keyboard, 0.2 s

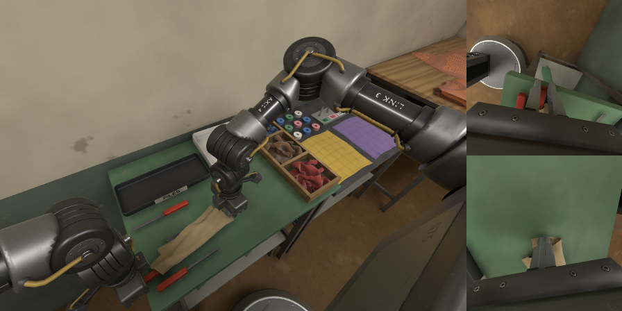R 11 600 313, 1 100 1, 63 0 -78, 0. L -203 596 114, 0 100 0, -64 0 77, 14. Base. Camera 615, 3 74 67, 100 -5 0

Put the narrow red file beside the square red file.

L> a3 r1 s3 x7
